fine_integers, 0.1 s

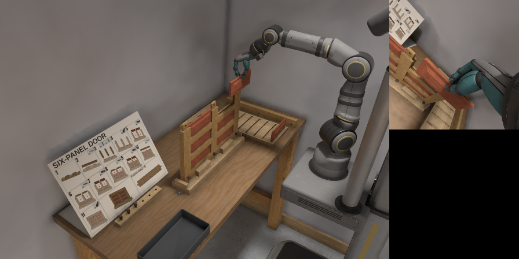R 478 2 387, 2 2 -100, 100 3 2, 4, tips 13 30 105, 17 47 105, 4 46 105. Base. Camera -109 1132 979, 49 -67 -56, -81 -59 0
47834,170,38700,-21835,-22549,-413,394,1268,2985,10481,1715,4664,10545,378,4613,10490,0,0,0

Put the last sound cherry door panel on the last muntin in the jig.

51431,4111,39379,-21749,-22658,-545,0,1307,3742,10342,1699,4331,10435,390,4267,10327,6,-22,1
